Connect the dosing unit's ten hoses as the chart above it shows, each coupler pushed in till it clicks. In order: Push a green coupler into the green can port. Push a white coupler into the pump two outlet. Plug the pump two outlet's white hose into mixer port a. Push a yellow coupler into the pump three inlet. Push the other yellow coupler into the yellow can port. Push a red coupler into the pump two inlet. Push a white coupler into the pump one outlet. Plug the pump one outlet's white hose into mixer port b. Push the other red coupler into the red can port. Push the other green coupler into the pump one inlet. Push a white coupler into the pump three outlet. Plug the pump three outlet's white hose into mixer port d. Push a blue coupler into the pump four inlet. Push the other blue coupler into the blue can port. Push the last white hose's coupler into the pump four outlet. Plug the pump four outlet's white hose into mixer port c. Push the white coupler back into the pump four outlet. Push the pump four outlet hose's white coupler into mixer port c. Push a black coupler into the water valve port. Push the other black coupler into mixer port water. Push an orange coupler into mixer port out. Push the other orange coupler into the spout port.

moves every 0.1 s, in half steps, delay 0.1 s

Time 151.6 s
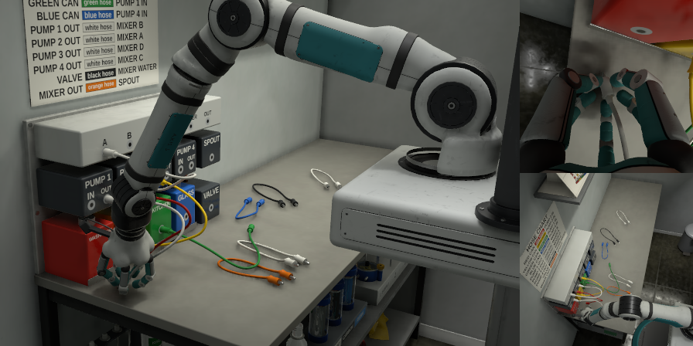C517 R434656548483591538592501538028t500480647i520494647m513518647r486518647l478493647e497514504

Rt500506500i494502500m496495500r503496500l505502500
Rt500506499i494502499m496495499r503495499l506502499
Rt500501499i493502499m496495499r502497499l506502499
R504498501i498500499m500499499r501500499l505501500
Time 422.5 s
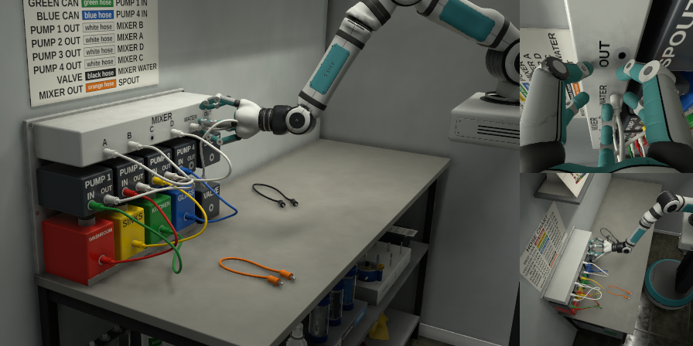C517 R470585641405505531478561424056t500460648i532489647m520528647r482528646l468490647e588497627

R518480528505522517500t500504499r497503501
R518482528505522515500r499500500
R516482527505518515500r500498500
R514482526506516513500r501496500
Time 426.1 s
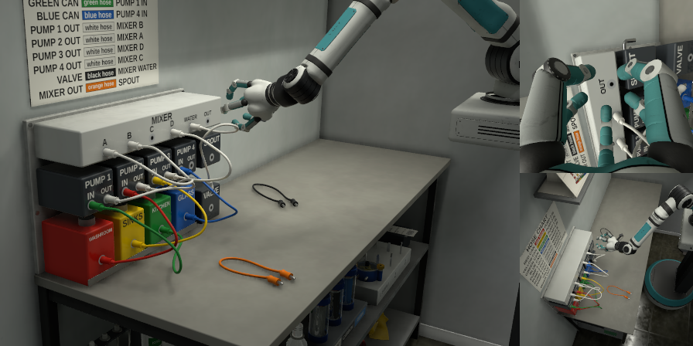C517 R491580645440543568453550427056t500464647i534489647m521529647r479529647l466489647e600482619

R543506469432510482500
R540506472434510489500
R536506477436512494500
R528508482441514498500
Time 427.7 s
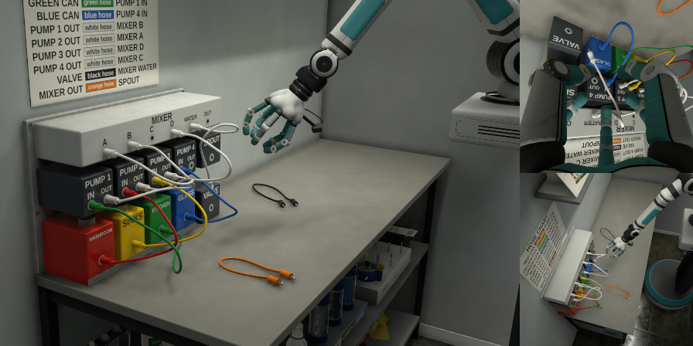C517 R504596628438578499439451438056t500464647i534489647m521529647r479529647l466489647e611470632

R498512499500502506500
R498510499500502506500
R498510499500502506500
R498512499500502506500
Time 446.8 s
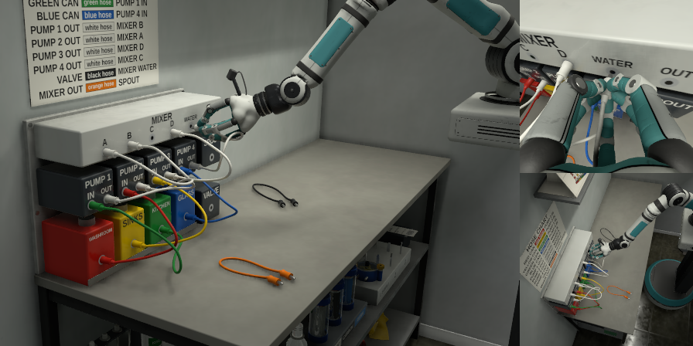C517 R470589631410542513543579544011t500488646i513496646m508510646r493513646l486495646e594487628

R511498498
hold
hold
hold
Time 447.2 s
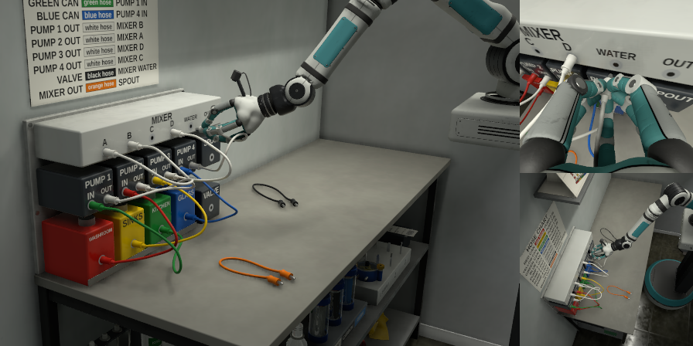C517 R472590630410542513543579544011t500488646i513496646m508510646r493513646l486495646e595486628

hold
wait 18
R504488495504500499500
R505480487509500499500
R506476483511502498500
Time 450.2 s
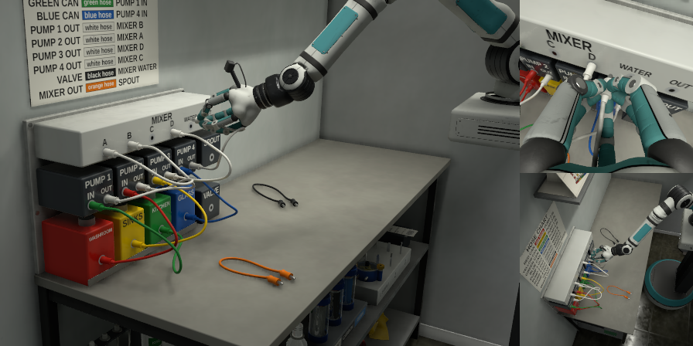C517 R470582619413543525548564559011t500488646i513496646m508510646r493513646l486495646e597485619

R486492469517502495500
R486490469515502495500
R486492469515502495500
R486494469515502495500
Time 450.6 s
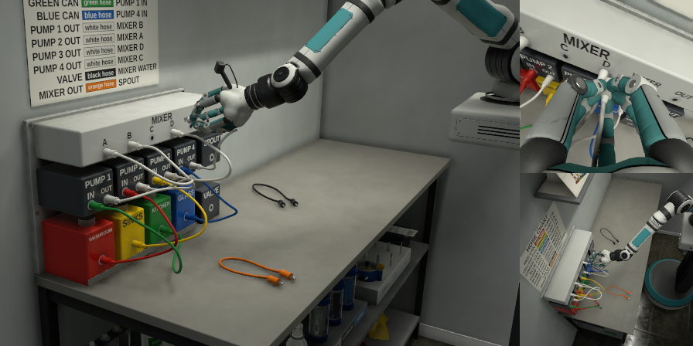C517 R466580612415542531552555566011t500488646i513496646m508510646r493513646l486495646e596489614

R484498467513502494500
R484502469513502494500
R486508469513502494500
R485510471513502494500
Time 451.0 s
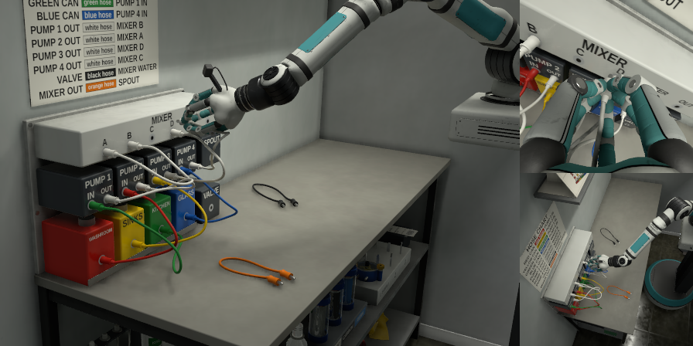C517 R462581605418543537555545571011t500488646i513496646m508510646r493513646l486496646e593495609

R484512469512502496500
R481516470512502496500
R483518470512502496500
R485516471511500498500
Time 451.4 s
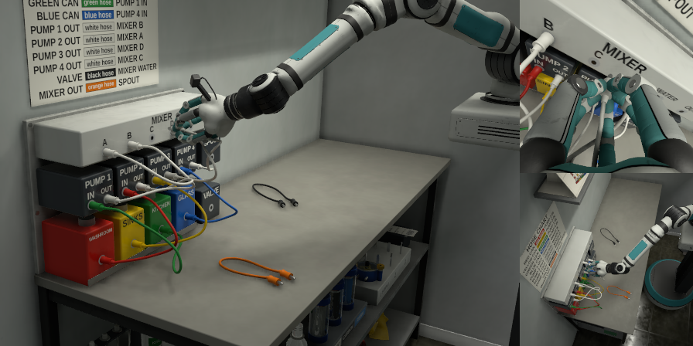C517 R457584599420543543558535574011t500488646i513496646m508510646r493513646l486496646e589505604

R486516476509500499500
R488514487505502498500
R490510498
R496502501
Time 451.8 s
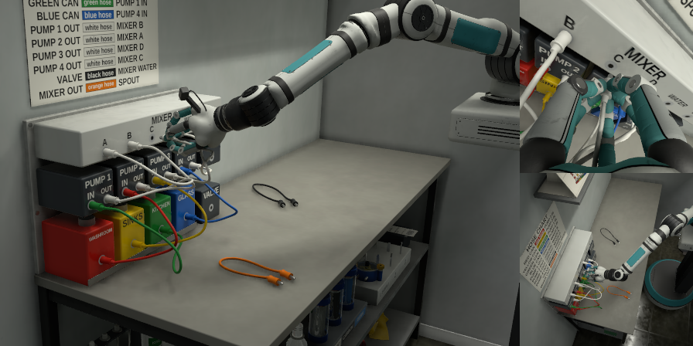C517 R453588594422542546560528575011t500488646i513496646m508510646r493513646l486496645e587516601

hold
hold
R504498501
hold
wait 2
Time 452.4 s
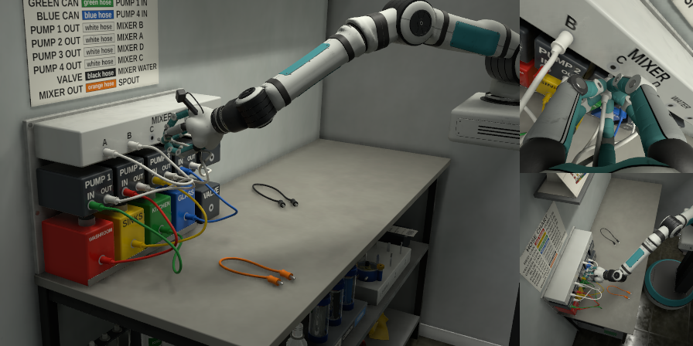C517 R452589594422542546560528575011t500488646i513496646m508510646r493513646l486496645e586517601

hold
hold
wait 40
R501496503
R497496503501500503500
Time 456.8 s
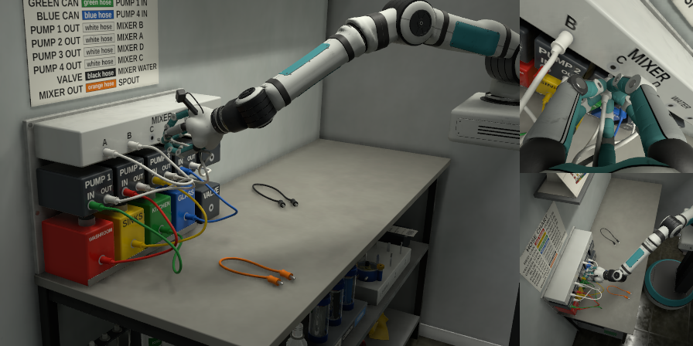C517 R452589594422542546560528575011t500488646i512496646m509510646r493513646l486496645e586517601

R496498505
R498498506
R498496506502502501500
R498496506
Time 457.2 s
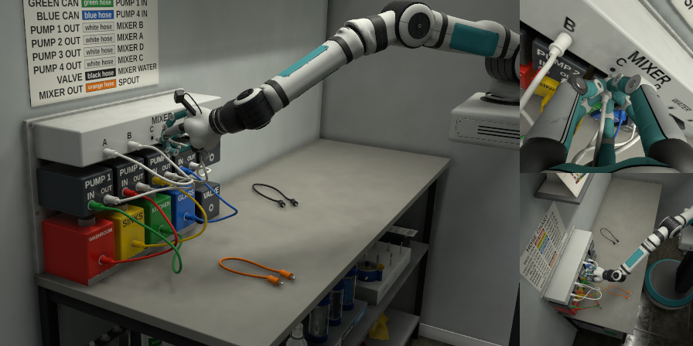C517 R451589595421541547559528576011t500488646i512496646m509510646r493513646l486496645e586519601

R497496503499502502500
R496496505
R497498508
R495496507
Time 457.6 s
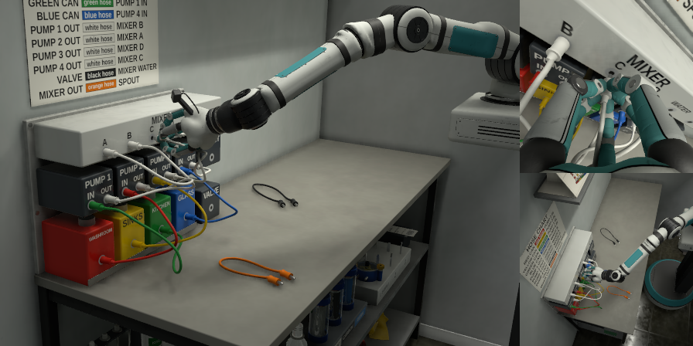C517 R449589595422540548560528575011t500488646i512496646m509510646r493513646l486496645e585521601

R493496506
R495496507
R496498505
R493498506
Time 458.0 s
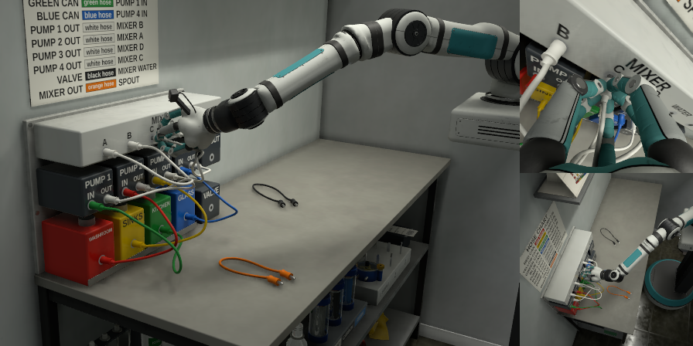C517 R448589596422540548560528575011t500488646i512496646m509510646r493513646l486496645e584523601

R493498508
R490498509
R490496509
R490496509
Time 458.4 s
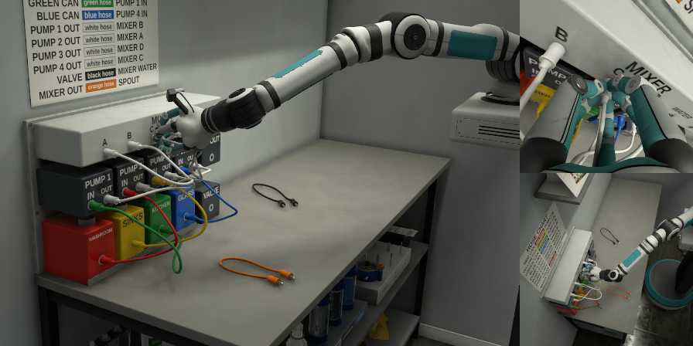C517 R447589597422540548560528575011t500488646i512497646m508510646r493513646l486496645e584525602

R488496510
R484496513
R484496513
R488494510
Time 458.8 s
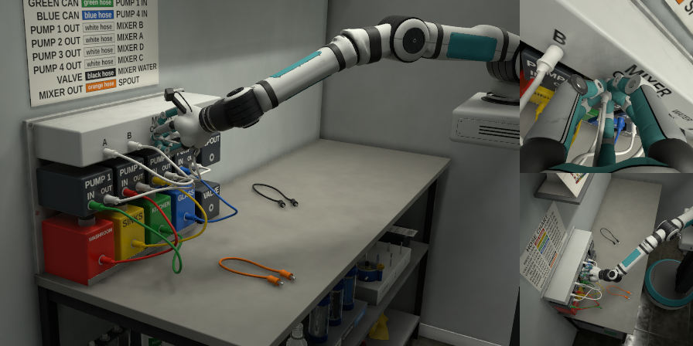C517 R445589597422540548560528575011t500489646i512497645m508511646r493514646l486496645e583527602

hold
hold
R490494511i468510472r520469471l533509473
R491494512t500515488i477506482m486480481r514477480l524507482
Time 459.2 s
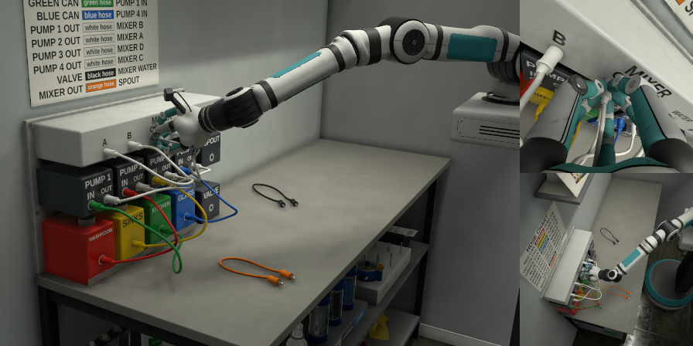C517 R445589597422540548560528575011t500489645i512497645m508511646r493514646l486496645e583528602

R494494511t500498497i497500495m498497495r502494494l504500495
Rt500485501i513495501m507510501r492507500l489496501
Rt500483502i516494502m509513502r491509501l487495502
R501494504t500493503i510497504m506507503r495504502l494498502
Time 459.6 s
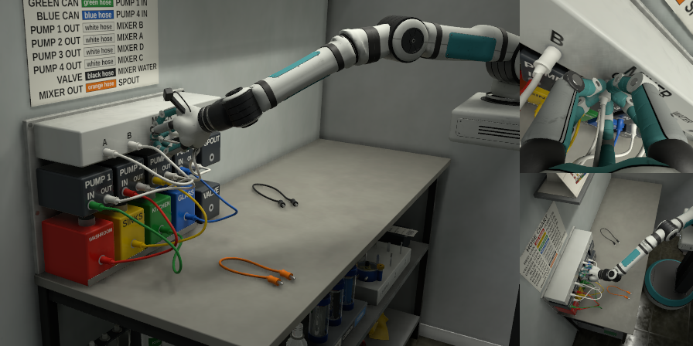C517 R445589598422540548560528575017t500484644i513496643m508512644r490515645l483495645e583527603

R504496501502500501500t500495502i509497504m503503501r498503501l497499501
Rt500493502i512496504m502502500r498503500l497499500
Rt500490501i515495504m502504500r497504500l496499500
Rt500490501i516494504m502503500r497504500
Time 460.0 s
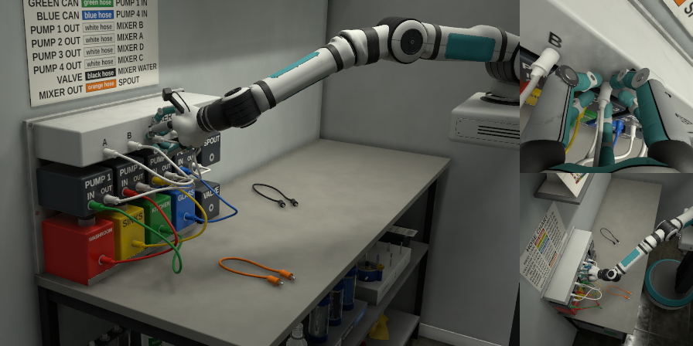C517 R444589598422540548560527575035t500476646i520494644m515521646r485521646l475492647e583528603

Rt500492501i516494504
Ri516494504
R501490504t500497501i510496504m499499500r500500499l502500500
R501486504t500506499i497500500m495492497r505493497l509503497
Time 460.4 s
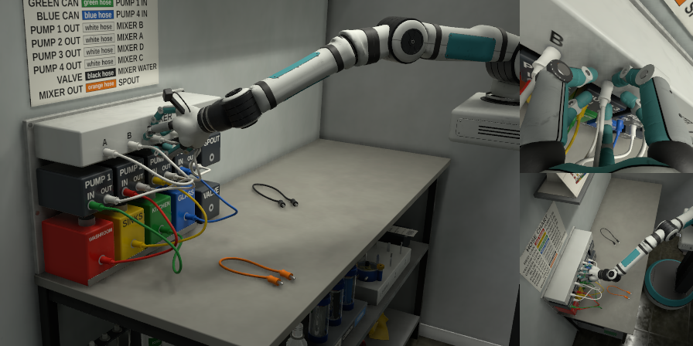C517 R445589598422540548560527575045t500468646i524493644m517524646r482525646l472491647e583528603

R501482503t500513495i487503495m490485492r511485492l517506492
R501482503t500517493i481506491m487481488r514481489l522507488
R502480501t500497502i508497504m505507503r496505503l492497503
R503470499499500502500r493508505l487497505
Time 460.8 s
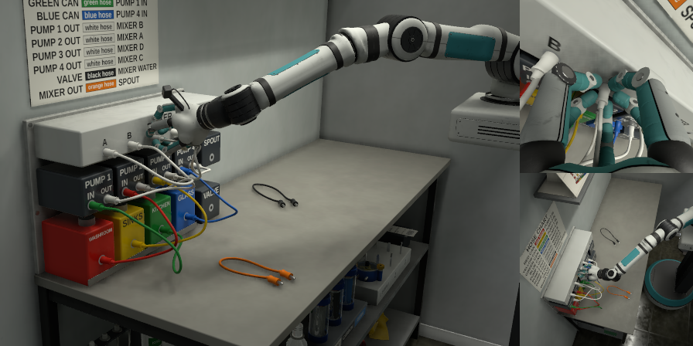C517 R444587598422540548560527575020t500480642i513495640m508510640r489517643l482493643e583527603

R503462499r492508504l486497504
R503468499t500495502i510497504r495504502l494499502
R501468498t500497502i510497504r498501501l500500499
R500470500t500497501i511497503r501499499l502501499
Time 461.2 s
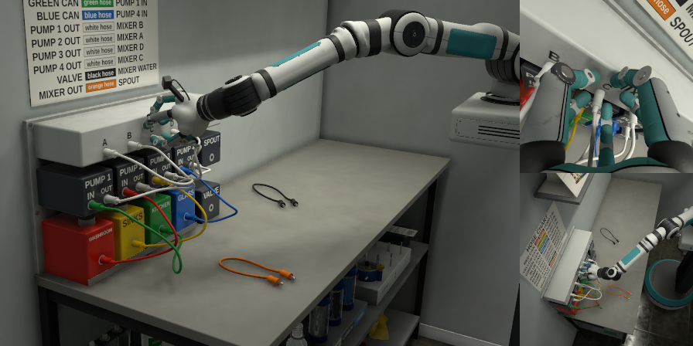C517 R444581598422539548560528575043t500472646i521493644m517523646r481526648l469490647e584523603

R501480503i511496504r502497499
Ri506498502l501500500
Ri499500500
Rt500496501i497501499
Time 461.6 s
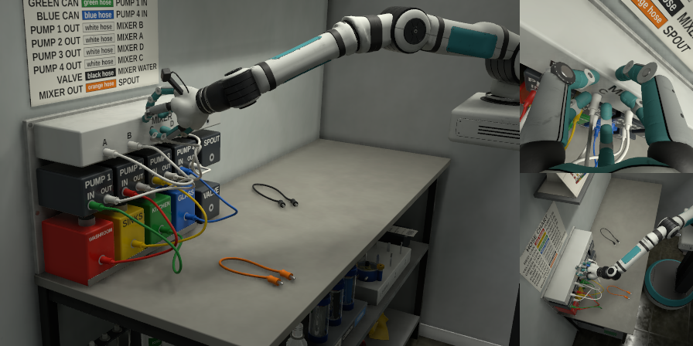C517 R444578597421540548560528575042t500472646i531490648m517523646r482524647l471491646e584522603

R505492504500500500500t500499501i496501499m499499500r502498500l501500500
R513484498506494496500t500503501i494502499m497497500r503496500l504501500
R526476493512486491500l504501500
R543468486516474485500t500502500i498501500m500499500r501499499l502501500
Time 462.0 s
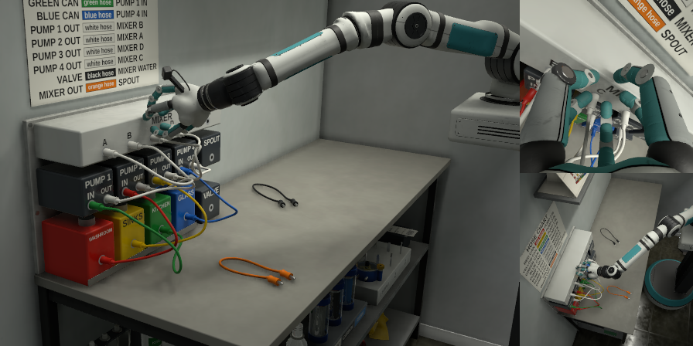C517 R445576597421540546558524578038t500473647i526492647m516522646r484522647l473491647e585519603

R556460486522468480500t500506497i492502497m496493497r506493496l508503497
R565472509525464477500t500501500i498500500m500499500r501499500l502501500
R572498537529462474500t500503499i496501499m497497499r503496499l504501499
R572514558532460471500t500506497i492503496m495493496r505493496l508503496
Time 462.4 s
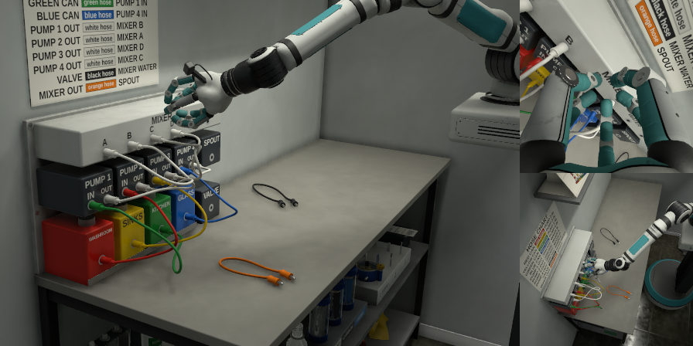C517 R457571596417545533537501593029t500476646i521493646m514518645r487518646l478493646e593497606

R570522566536458471500t500499501i502500501m501502501r498502501l499499501
R563526566539456474500l496499502
R558526562541454476500
R560530564539456476500
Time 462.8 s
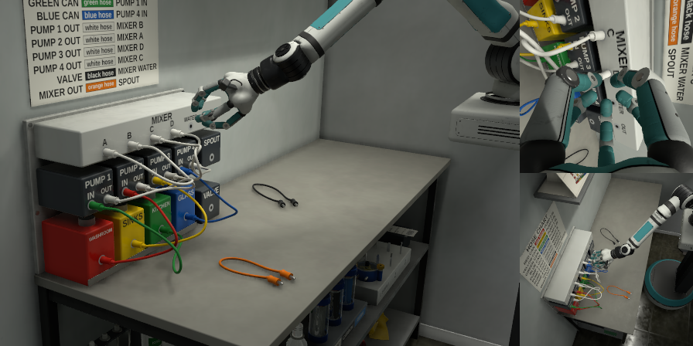C517 R471576609419554520503469595030t500476647i522493646m513519646r486518646l478493646e601481616

R565536573533458474500
R567542580521466471500
R568548582504478472500
R565552583489490472500
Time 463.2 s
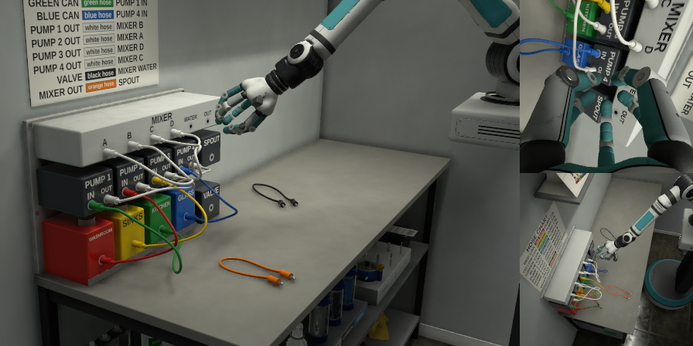C517 R485585624427567509468454583033t500476647i523493647m514520646r485520647l477493646e606474626

R563556583482500474500
R565560583477506475500
R567562584475506474500
R565562583481498476500
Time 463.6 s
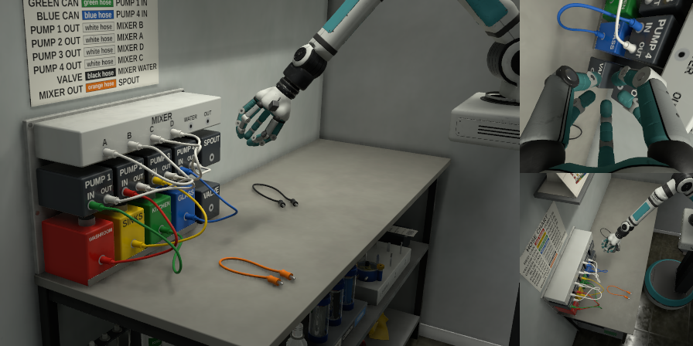C517 R499598642441581498461474588033t500476647i523493647m514520646r485520647l477493646e607473637

R565562583489486477500
R560558581499468480500
R557554576509452482500
R555552571512442483500
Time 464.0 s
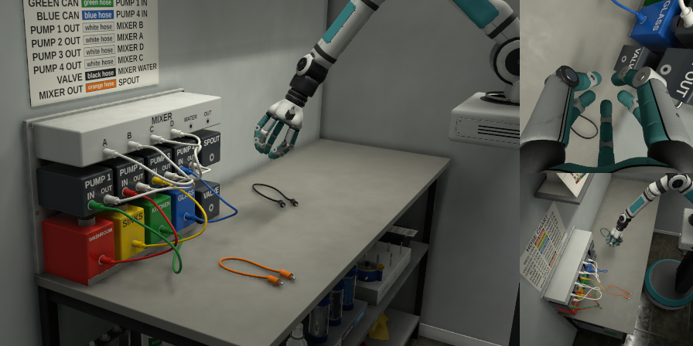C517 R512612659456589485443486581033t500476647i523493647m514520646r485520647l477493646e604477650

R551550570514438484500
R552550572510444484500
R555554576502454482500
R558558581497460480500
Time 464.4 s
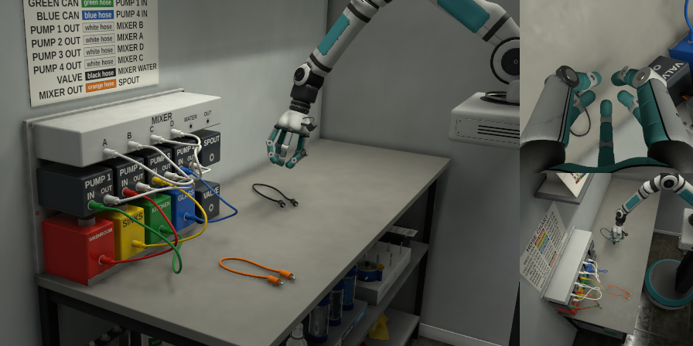C517 R525624675476594477413490548033t500476647i523493647m514520646r485520647l477493646e601485661

R558562581495462479500
R544566571496462482500
R520572556497460486500
R501566539498464489500
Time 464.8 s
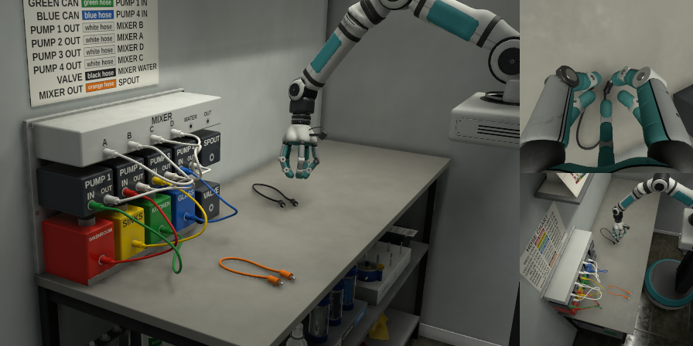C517 R536638691498595469402505520033t500476647i523493647m514520646r485520647l477493646e597500674

R492552521501474492500
R495532509501484496500
R499512502
hold
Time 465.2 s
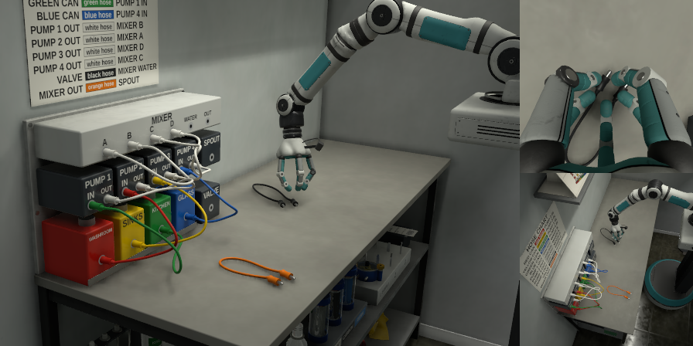C517 R535649695509595469401510502033t500476647i523493647m514520646r485520647l477493646e592517678

hold
hold
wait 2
R499498502
hold
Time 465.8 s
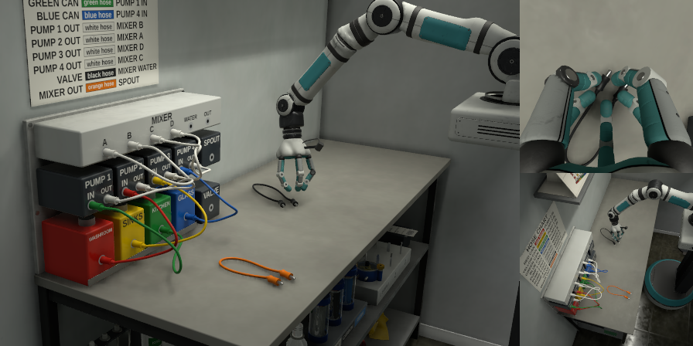C517 R534649695509595470401510502033t500476647i523493647m514520646r485520647l477493646e591517678

hold
hold
R502516501
R502534501501498503500
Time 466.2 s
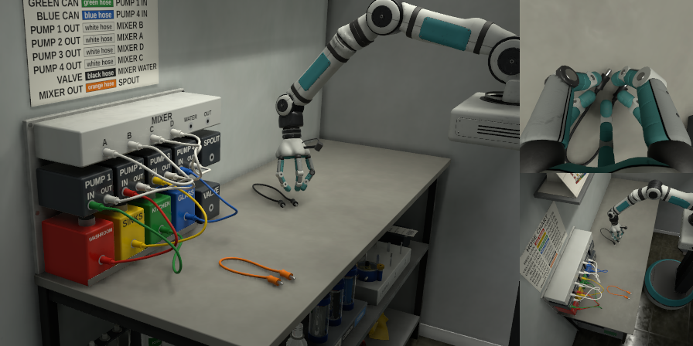C517 R534649696509595470401510502033t500476647i523493647m514520646r485520647l477493646e591517678

R502542501
R500538500500498500500
R502534501
R502526501
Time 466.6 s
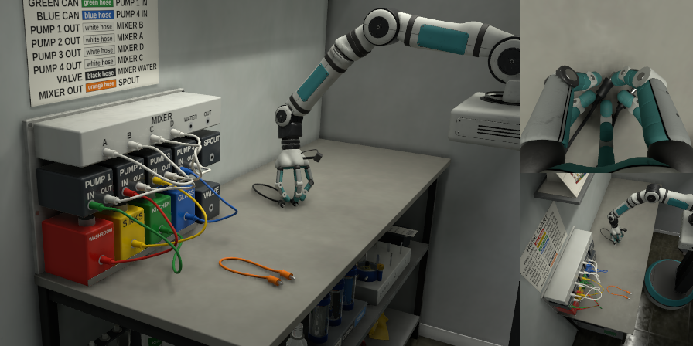C517 R534658696509595470400510501033t500476647i523493647m514520646r485520647l477493646e590524678

R504516499
Rt500504499m498497500r500499501l500502501
Rt500505500m497496500r500498502l501502502
Rt500504500i499500500
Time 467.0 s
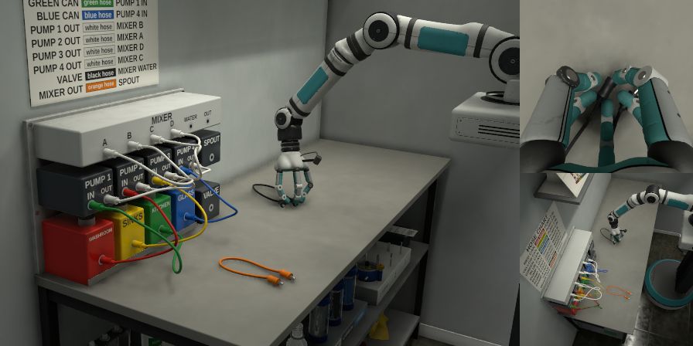C517 R533659696509595470400509501028t500478647i526492647m514519647r489517645l481492645e590527679

Rt500501499i495501498m499498498r498500500l498501500
Rt500506496i487504494m494492494r503494496l505504496
Rt500511493i479507490m490486490r507488492l513506492
Rt500515491i473509485m487483487r511483488l519507488
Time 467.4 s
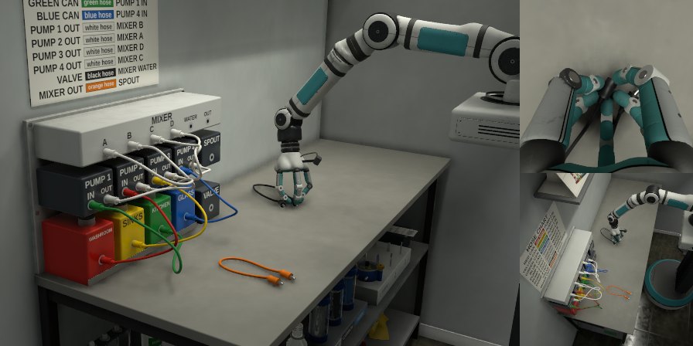C517 R534660696509595470400510501017t500483644i525492646m509512643r490514644l483494643e590527679

Rt500509495i477507489m494491494r508488492l514505492
R504508499494500498500
R504508501483500494500
R502504505475500493500i477507488l514505492
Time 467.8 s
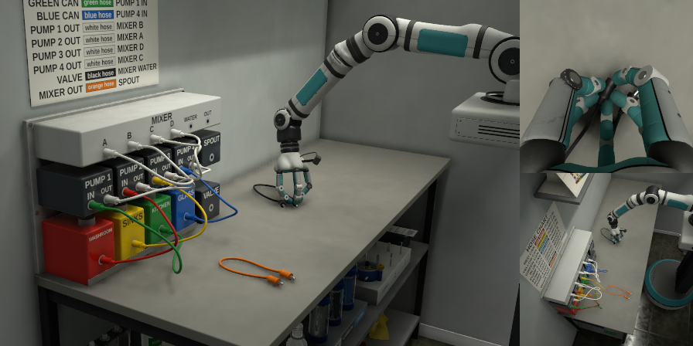C517 R534660696510593466401511500013t500484644i525492646m508510642r491513643l484494643e590529679

R502502507471500492500t500510494i476507487m492489492r509487491l515506491
R502500505477502494500
Ri480506490l514506492
R504488499t500510494i479506488l515506491
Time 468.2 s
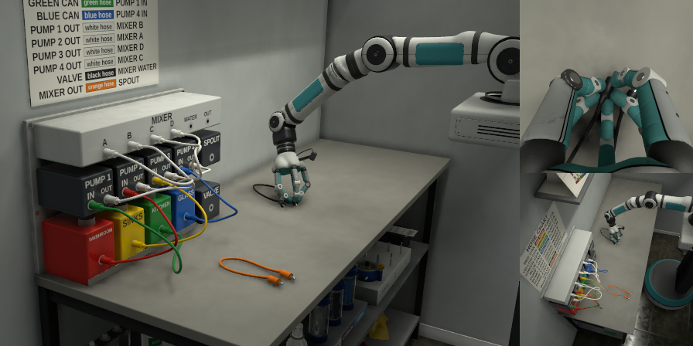C517 R533660697515585450401516498013t500485643i521494645m508510642r492513643l485494642e591543683

R505466498t500511494i478507487m491488491r509486490
R503452499m491488490l517506489
R502454501t500508495i482505489m493491493r507489492l513505492
R504468501498498499500
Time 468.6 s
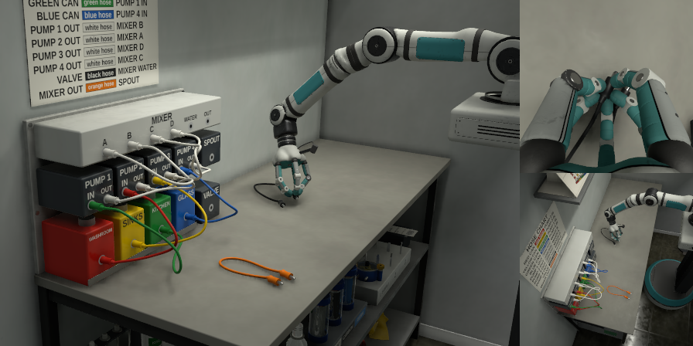C517 R533653696514585450401516499012t500485643i521494645m507510642r492513643l485494643e592537683

R504484501
Rt500508496i482505490
R503498499
hold
hold
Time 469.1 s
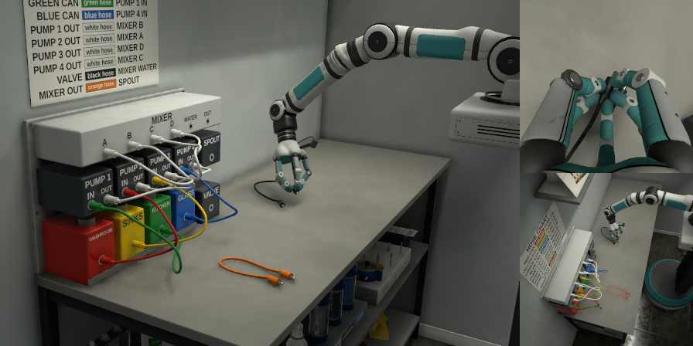C517 R534650697515585449401516498013t500485644i521494645m507510642r492513643l485494643e592534683

R504478499499514502500
R502454501498528506500
R497428503498542510500t500509494i481505488m493490492r508488491l515505491
R493414502500552513500t500508495i482505490m493491493r507489492l513505492
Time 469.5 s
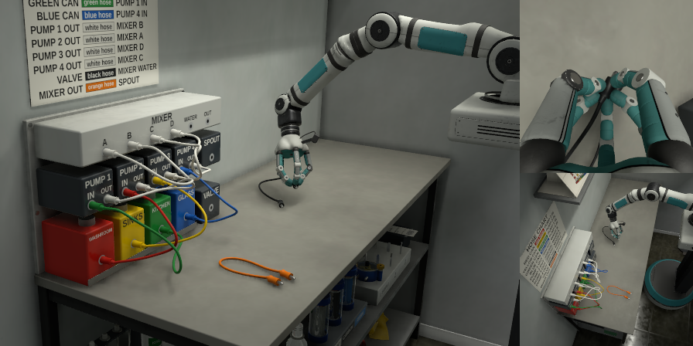C517 R533644696505585447402514512013t500485644i521494645m507510642r492513643l485494643e593527684

R490400503501560515500t500509494i481505488m493490492r508488491l515505491
R486394503501564515500t500508495i482505489m493491493r507489492l513505492
R482390502502564513500t500509495i481505489m493490492r508488491l515506491
R481388499503564514500t500508496i482505490m494491493r508489492l513505492
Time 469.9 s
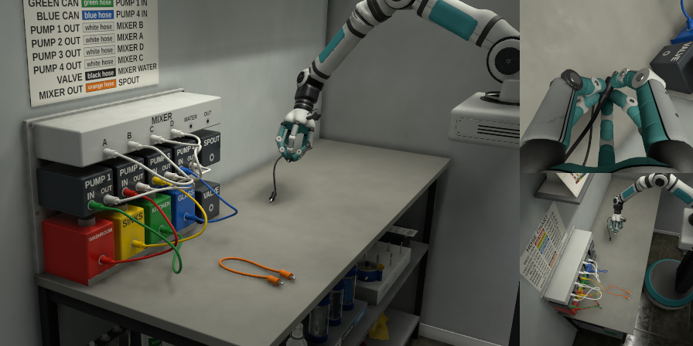C517 R529622697472584454417503555013t500485643i521494645m507510642r492513643l485494643e603500683

R480388497505566515500t500510494i479506487m492489491r509487490l516506490
R477390492503566514500t500512493i477507485m490487489r511484488l519507488
R472404473497564514500t500514491i474507483m489485487r512482486l521507486
R466424453491562512500
